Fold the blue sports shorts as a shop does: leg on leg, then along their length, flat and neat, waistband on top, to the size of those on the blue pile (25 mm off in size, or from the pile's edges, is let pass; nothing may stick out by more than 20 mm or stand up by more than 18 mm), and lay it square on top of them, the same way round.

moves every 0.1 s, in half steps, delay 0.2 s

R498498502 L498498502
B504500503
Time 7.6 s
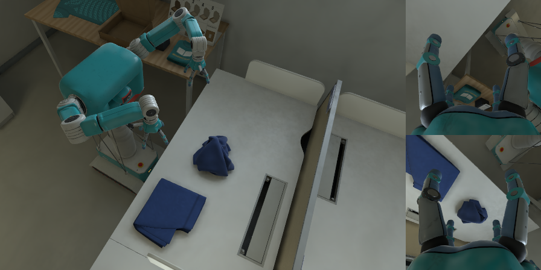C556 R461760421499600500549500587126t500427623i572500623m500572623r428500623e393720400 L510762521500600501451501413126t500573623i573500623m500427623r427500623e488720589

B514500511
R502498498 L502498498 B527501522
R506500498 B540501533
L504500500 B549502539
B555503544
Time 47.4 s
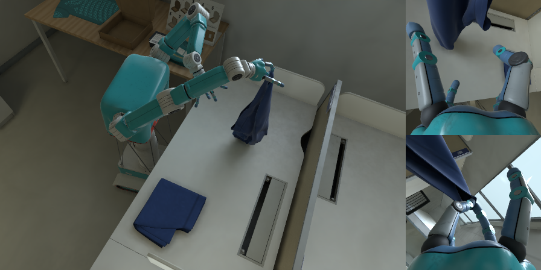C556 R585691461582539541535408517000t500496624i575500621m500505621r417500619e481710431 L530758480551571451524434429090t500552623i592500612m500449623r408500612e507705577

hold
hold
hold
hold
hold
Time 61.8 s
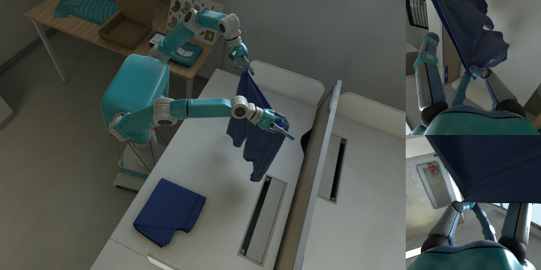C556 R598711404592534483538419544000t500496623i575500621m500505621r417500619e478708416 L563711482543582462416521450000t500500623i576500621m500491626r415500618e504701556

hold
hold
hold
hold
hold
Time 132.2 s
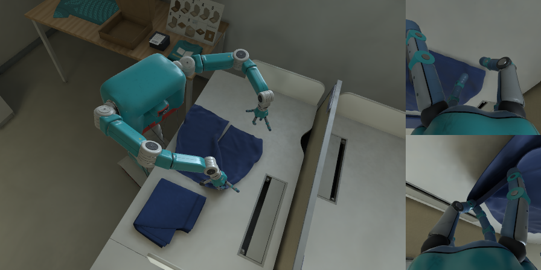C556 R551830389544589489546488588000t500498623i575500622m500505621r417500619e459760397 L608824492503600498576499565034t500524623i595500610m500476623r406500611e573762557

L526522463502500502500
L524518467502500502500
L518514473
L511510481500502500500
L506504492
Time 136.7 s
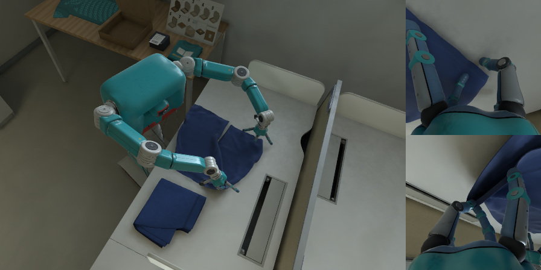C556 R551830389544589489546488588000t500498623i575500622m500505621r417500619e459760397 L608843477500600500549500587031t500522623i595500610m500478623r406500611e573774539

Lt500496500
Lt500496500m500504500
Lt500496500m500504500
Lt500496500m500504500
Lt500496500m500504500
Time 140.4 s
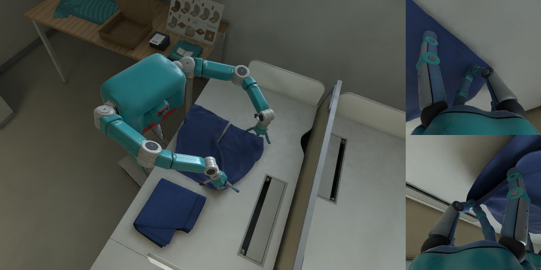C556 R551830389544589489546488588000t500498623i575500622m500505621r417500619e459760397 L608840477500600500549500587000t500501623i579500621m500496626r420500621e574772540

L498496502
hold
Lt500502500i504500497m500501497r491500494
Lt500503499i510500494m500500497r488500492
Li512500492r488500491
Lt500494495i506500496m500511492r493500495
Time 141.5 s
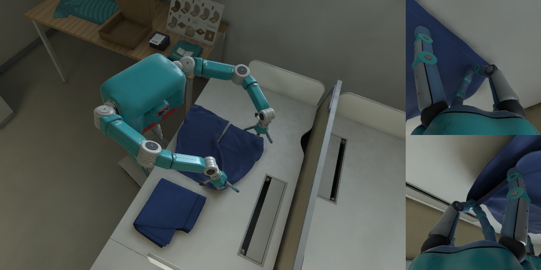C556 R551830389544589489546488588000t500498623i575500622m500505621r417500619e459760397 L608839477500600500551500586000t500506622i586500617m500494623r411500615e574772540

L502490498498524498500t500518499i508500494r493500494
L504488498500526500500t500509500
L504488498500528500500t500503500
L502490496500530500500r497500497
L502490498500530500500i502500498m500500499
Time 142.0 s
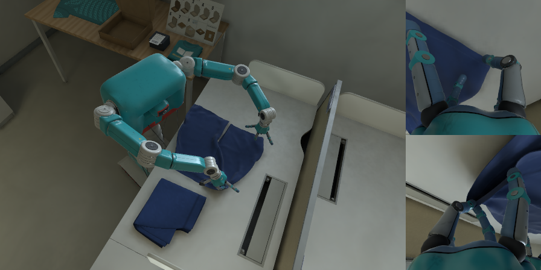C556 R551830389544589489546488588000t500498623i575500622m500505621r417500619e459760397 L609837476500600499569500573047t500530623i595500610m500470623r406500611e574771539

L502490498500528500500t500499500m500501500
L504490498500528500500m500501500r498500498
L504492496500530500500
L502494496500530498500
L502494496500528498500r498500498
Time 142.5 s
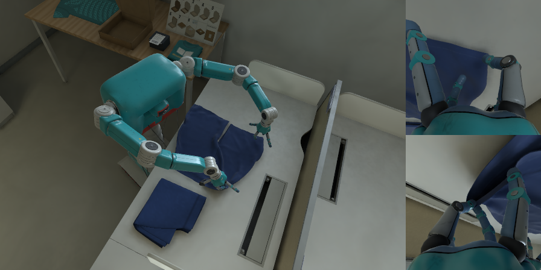C556 R551830389544589489546488588000t500498623i575500622m500505621r417500619e459760397 L610835476500600500585500553046t500530623i595500610m500470623r406500611e573770538

L502492496500528500500
L502494496500528500500
L504494498500530500500r498500498
L504494498500530500500
L502496496500528500500
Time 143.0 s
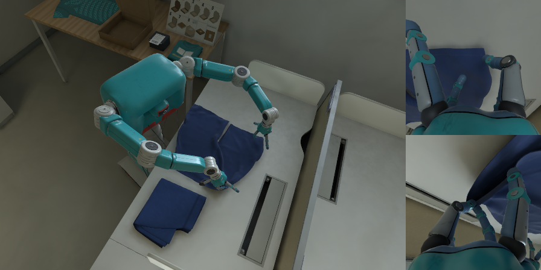C556 R551830389544589489546488588000t500498623i575500622m500505621r417500619e459760397 L612834474500600500597500524045t500530623i595500610m500471623r407500612e573770535

L502496496500528500500r498500498
L502496498500530500500
L502496498498530498500r498500498
L502496496498528498500
L502496498500528500500
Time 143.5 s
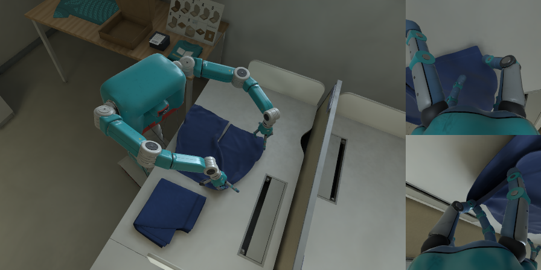C556 R551830389544589489546488588000t500498623i575500622m500505621r417500619e459760397 L613834473499600500600501499045t500530623i595500610m500471623r409500613e573771533

L502496496500528500500
L502496496500526500500
L502496498500522500500
L500496498500516500500
L500496500500510500500
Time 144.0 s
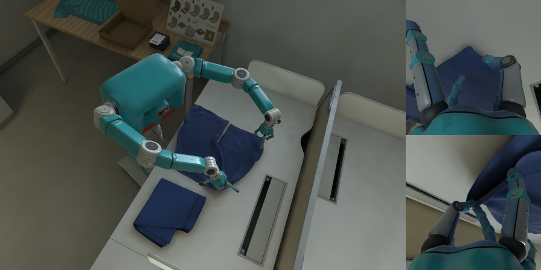C556 R551830389544589489546488588000t500498623i575500622m500505621r417500619e459760397 L614834472499600499596500472045t500530623i595500610m500471623r410500614e572771531

hold
L500498502500502498500
hold
L498496502500500500500
L498498502
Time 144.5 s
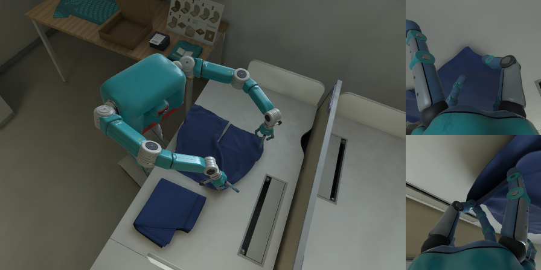C556 R551830389544589489546488588000t500498623i575500622m500505621r417500619e459760397 L614834472500600500594500467045t500530623i595500610m500471623r410500614e572771531

L496500502500496500500
L492506506500494500500
L489510509500494500500
L487512509500492500500
L485514509500490500500
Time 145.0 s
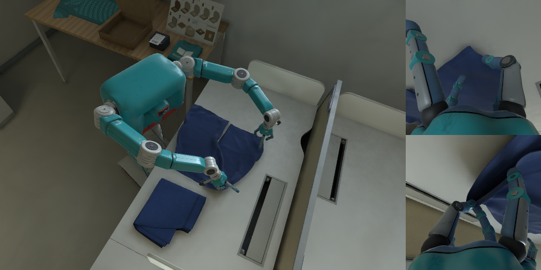C556 R551830389544589489546488588000t500498623i575500622m500505621r417500619e459760397 L613835473500600500595500470045t500530623i595500610m500471623r410500614e573772533

L485514511500490500500
L487512511500490500500
L487512509500492500500
L490508505500494500500
L494504506500496500500
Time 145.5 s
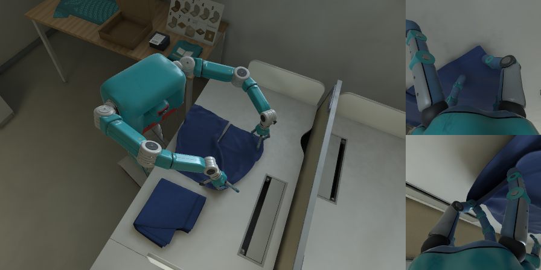C556 R551830389544589489546488588000t500498623i575500622m500505621r417500619e459760397 L609839475500600500598500478045t500530623i595500610m500471623r410500614e573773537

hold
hold
hold
hold
L498502500
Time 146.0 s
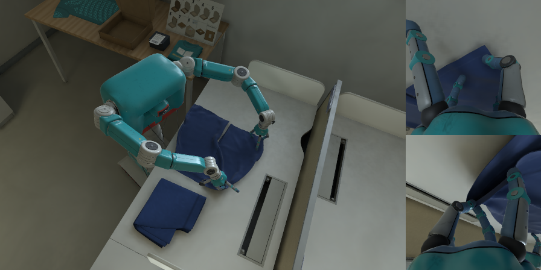C556 R551830389544589489546488588000t500498623i575500622m500505621r417500619e459760397 L608841476500600500598500480045t500530623i595500610m500471623r410500614e573773538

L500506500
L500506502
L498504502
L498504502
L498506500
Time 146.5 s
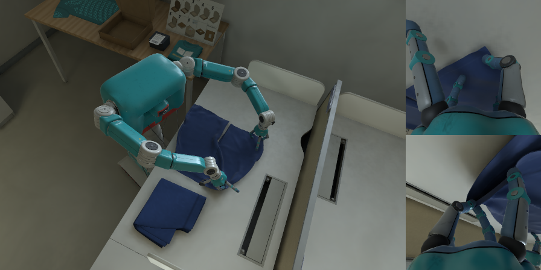C556 R551830389544589489546488588000t500498623i575500622m500505621r417500619e459760397 L608842476500600500598500480045t500529623i595500610m500471623r410500614e573774538

L500506500
L500506502
L500510502
L500498500t500500501
L500496502
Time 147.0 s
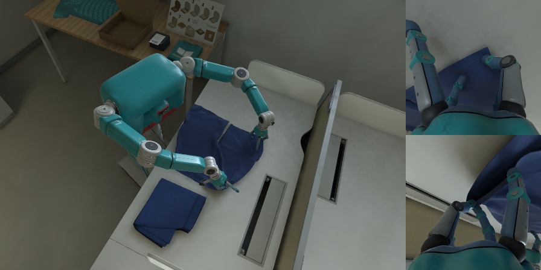C556 R551830389544589489546488588000t500498623i575500622m500505621r417500619e459760397 L608844476500600500598500480044t500529623i595500610m500471623r410500614e573775537

Lm500499501
L498498502
hold
hold
hold
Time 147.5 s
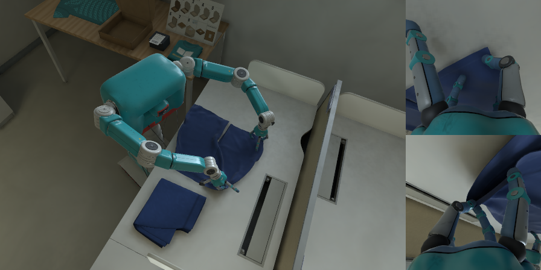C556 R551830389544589489546488588000t500498623i575500622m500505621r417500619e459760397 L608843476500600500598500480044t500529623i595500610m500471623r410500614e573775537

L498502502
Lm500498501
L500504502
hold
hold
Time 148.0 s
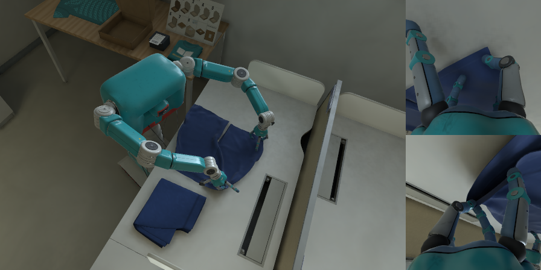C556 R551830389544589489546488588000t500498623i575500622m500505621r417500619e459760397 L608843476500600500598500480044t500529623i595500610m500471623r410500614e573775537

L498504502t500494500m500504501r494500495
Lm500505500
Lt500494500m500505500
L500506502t500494500m500505500
Lt500495500m500505500
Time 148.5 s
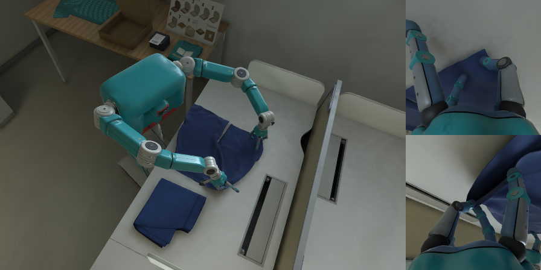C556 R551830389544589489546488588000t500498623i575500622m500505621r417500619e459760397 L608843476500600500598500480036t500524623i595500610m500474623r406500610e573775537

Lt500495500
Lt500495500m500504500
Lt500495500m500504501
Lt500496500i501500499
Lt500496500m500504500
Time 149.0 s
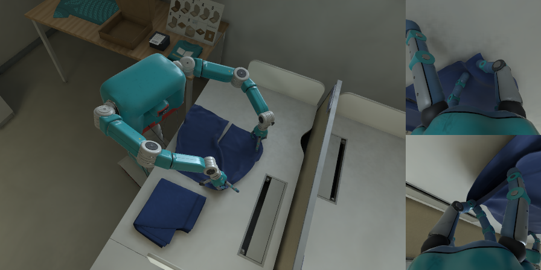C556 R551830389544589489546488588000t500498623i575500622m500505621r417500619e459760397 L608844476500600500598500480020t500514623i595500610m500481622r404500609e573775537

Lt500496500m500504500
L500506502t500496500m500504500
Lt500496501
Lt500496501m500504501
Lt500495500
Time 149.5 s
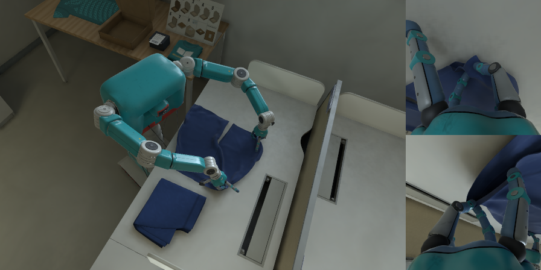C556 R551830389544589489546488588000t500498623i575500622m500505621r417500619e459760397 L608844476500600500598500480010t500508623i594500610m500485623r404500609e573775537

Lt500494500m500499500
Lt500494499m500499499
L498506502t500491494m500514493
Lt500481485i499500501m500531480r502500502
Lt500473474i496500503m500542464r505500504
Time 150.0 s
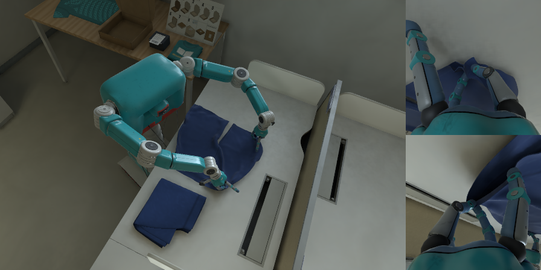C556 R551830389544589489546488588000t500498623i575500622m500505621r417500619e459760397 L608843476500600500598500480004t500502623i594500610m500485623r404500609e573775537

Lt500471472i494500504m500541461r507500505
Li494500504m500540462r506500504
L500504502t500472473i494500504r505500504
Li494500504r506500504
Li494500503
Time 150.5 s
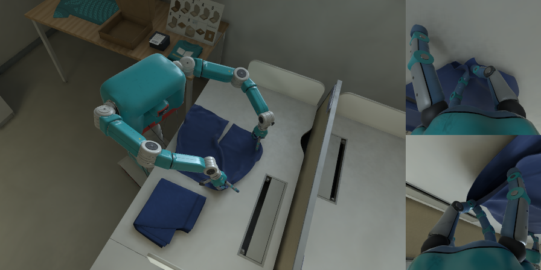C556 R551830389544589489546488588000t500498623i575500622m500505621r417500619e459760397 L608844476500600500598500480000t500502622i588500615m500488622r411500614e573775537

L500506502i494500503r505500503
Li494500503r506500503
Lr506500503
Li496500502
Li497500502r505500502
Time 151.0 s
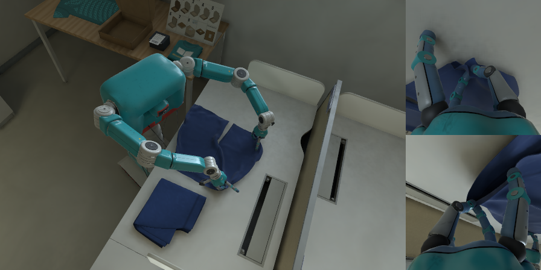C556 R551830389544589489546488588000t500498623i575500622m500505621r417500619e459760397 L608844476500600500598500480000t500502622i579500620m500489622r420500620e573775537

hold
R500496502500498500500 L498500504
R498492502502494498500 L498490504
R494488502502490498500 L498476504
R490484501504488498500 L494462504m500539463
R490480503504484496500 L492456506500502498500
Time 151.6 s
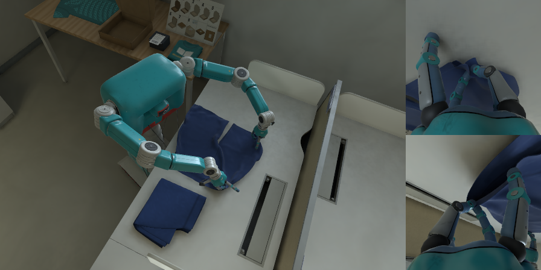C556 R551829389545589491544487589000t500498623i575500622m500505621r417500619e458760396 L608843476500600500598500480000t500502622i576500622m500489621r424500621e573775538

R488480505504478494500 L492454506498502496500
R486478505502476494500 L490454507498502496500
R486476505502476494500 L487456509498502496500
R486474505502476496500 L485460509498502496500
R484476507502476496500 L485462509496502496500
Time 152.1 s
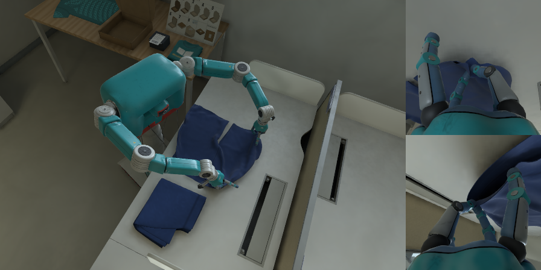C556 R548825391549587503526482595000t500498623i575500622m500505621r417500619e453759390 L606831477502600499598497479000t500502622i576500622m500489621r425500622e574769542

R482476507502476494500 L485462509496502496500
R481476509502476494500 L483462509498502496500
R483478509500476494500 L481464509498502496500
R483480509500476494500 L481466511498502496500
R481480509502476494500 L481466513496502496500
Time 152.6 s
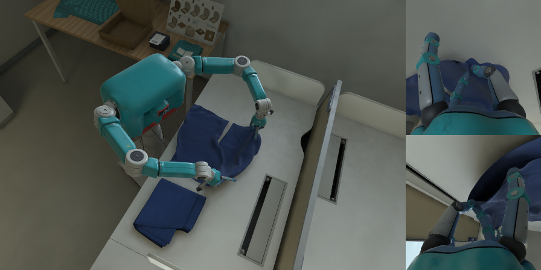C556 R544818393551584517500480598000t500498623i575500622m500505621r417500619e445759384 L602821480507600496597492477000t500503622i576500622m500489621r425500622e574762550

R480480507502476492500 L479466513496502494500
R479480509502476492500 L477468513498504494500
R477482511502476492500 L475468515498504496500
R479482511503478490500 L475468515496502496500
R477482511503478490500 L473470515496502494500
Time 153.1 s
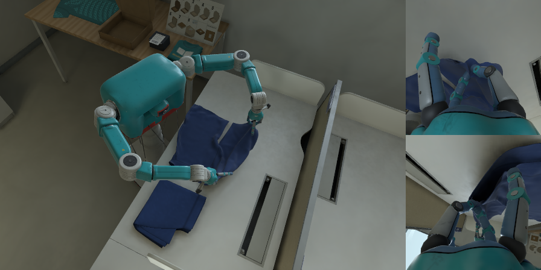C556 R539813395552580531476479595000t500498623i575500622m500505621r417500619e439761380 L596812483512599494596486475000t500503622i576500622m500489621r425500622e573758557

R477482511502476492500 L473472517498504494500
R477486511500476492500 L473474517498502494500
R479486509500476492500m500462459 L473476515496502496500
R479488511500478492500 L473476515496504496500
R477490513501478490500 L475480515498504494500
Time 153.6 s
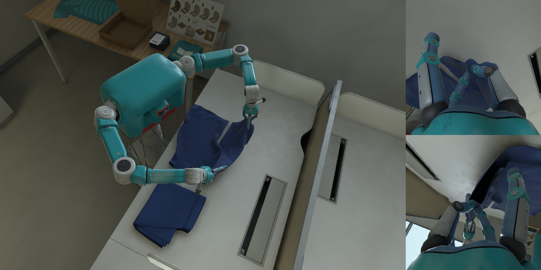C556 R533810398550575542456480588000t500498622i575500622m500507622r417500619e435764378 L590806486517598491594481473000t500503622i576500622m500489621r425500622e572755562

R477488511499478490500t500527474m500460456 L475482515498502492500
R479490513499478490500t500525476 L473482517496502494500
R479488513499478488500 L473484518496502494500
R477490513499478488500 L473484517496502494500
R477490511499478490500 L473484515496504494500
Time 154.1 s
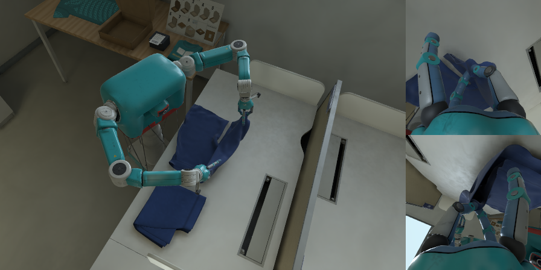C556 R528808401547571552437486577000t500502620i575500622m500509624r417500619e430767376 L583801490523596487592474471000t500503622i576500622m500489621r425500622e569751569

R479492511497478490500 L475488515498504494500
R481492511499480490500 L477490515498502494500
R483494509498484492500 L479492513498502494500
R488496507498488494500 L483494509498502496500
R490498505 L490494507
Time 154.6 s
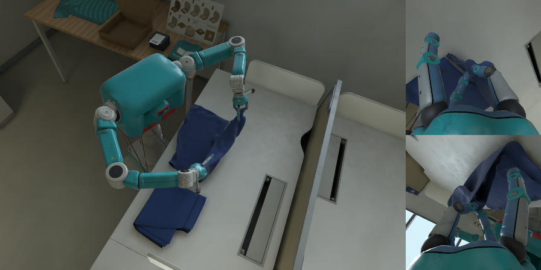C556 R522806404543567560422495562000t500502620i575500622m500509624r417500619e427770374 L576799494529594484589467469000t500503622i576500622m500490621r425500622e567749575

R494496502500496500500 L496496504
R498496502
hold
hold
hold
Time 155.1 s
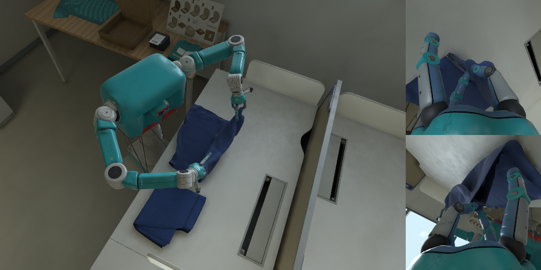C556 R521806405541567562419496559000t500502620i575500622m500509624r417500619e426770374 L575798495530594484589466470000t500503622i576500622m500490621r425500622e566749575

hold
hold
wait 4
R498496500 L498496500
R498496496 L500496496 B499500502
R500496492500502500500 L502496492 B497500504
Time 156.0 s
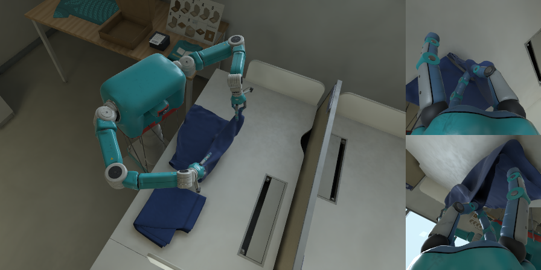C556 R521806405541567562419496559000t500502620i575500622m500509624r417500619e426770374 L575798495530594484589467469000t500503622i576500622m500490621r425500622e566749575

R500496492 L505496490500502498500 B496500508
R501496490 L507496488 B495500511
R501496486500502500500 L509496482498502500500 B493500513
R501496482500504500500 L509496476498504500500 B492501515
R497496478498504498500 L510496470500504500500e510498469 B491501517
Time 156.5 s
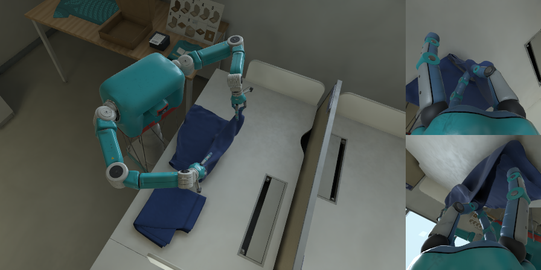C556 R522806405541567562419496558000t500502620i575500622m500509624r417500619e427770375 L575798495530594484589466470000t500503622i576500622m500490621r425500622e565749576

R497498474498504500500 L514498465500504500500e512502465 B489502520
R498498472500506500500 L516496461500506500500e514510463 B488502522
R498496470500506500500 L516496459500506500500e514512459 B487503525
R496496466500506500500 L517496455500506498500e512506457 B487504527
R496496464500508500500 L517496453500508498500 B486504531
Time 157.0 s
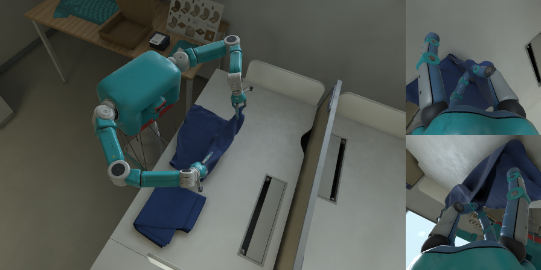C556 R523806406541567562418496558000t500502620i575500622m500509624r417500619e429770378 L575799497530594484590467471000t500503622i576500622m500490621r425500622e559751577

R498496466500508500500 L519496453498508500500 B486505533
R498496466500506500500 L519496453498506500500 B485505536
R498498464500506500500 L521496451500506498500 B485506537
R494498462500508500500 L519496449500508498500 B485507539
R492496461500508500500 L519496447500508500500 B485508538
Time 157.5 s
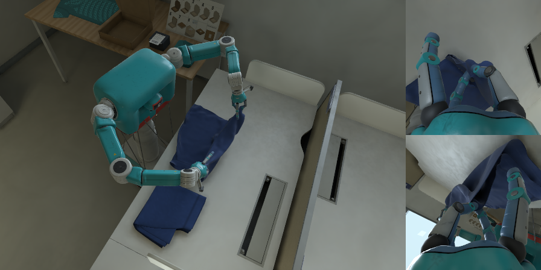C556 R524806407540567563418496557000t500502620i575500622m500509624r417500619e431771381 L576798498531594484590466472000t500503622i576500622m500490621r425500622e551753578

R490496459500508500500 L517496445500508500500 B485508539
R490496461500508500500 L515494447498508498500 B485509539
R490498463500508500500 L515496451498508498500 B485510538
R488496465498508500500 L515496451500508500500 B486511537
R488496467498508500500 L513496453500508500500 B488512537
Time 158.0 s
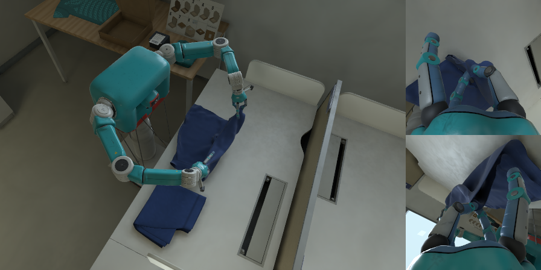C556 R525806407540567563418496557000t500502620i575500622m500509624r417500619e431771383 L576798498531594484590466472000t500503622i576500622m500489621r425500622e542755576

R490496469500506500500 L510496457500508500500 B489512534
R488498471500506500500 L508498458500506500500 B490513530
R482496471500508500500 L504496458498506498500 B491514527
R481496475500506500500 L504494462498506498500 B492515523
R483496479500504500500 L502496468500506500500 B494516520
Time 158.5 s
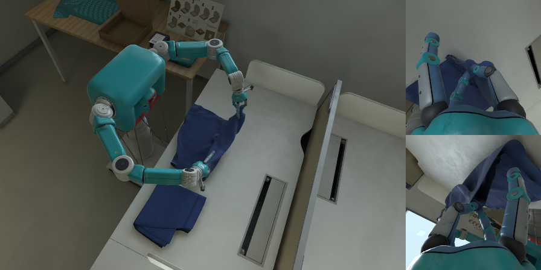C556 R524806407540567562418496557000t500502620i575500622m500509624r417500619e431770383 L576798498530594484590466472000t500503622i576500622m500489621r425500622e534756573

R485500483500504500500 L499498474500506500500 B496516517
R487498485500504500500 L499498480
R483496485500504500500 L495496478500504498500
R481496487500504500500 L495494478500504498500
R483498489500504500500 L495496482500504500500
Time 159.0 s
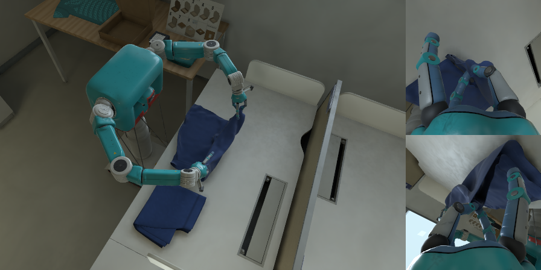C556 R524806406541567562418496558000t500503619i575500622m500509624r417500619e430770382 L576798497530594484590466471000t500503622i576500622m500489621r425500622e530756571

R488496493 L497496488
R494496496500502500500 L498498494
R496496498 L498496498
L498496500
hold
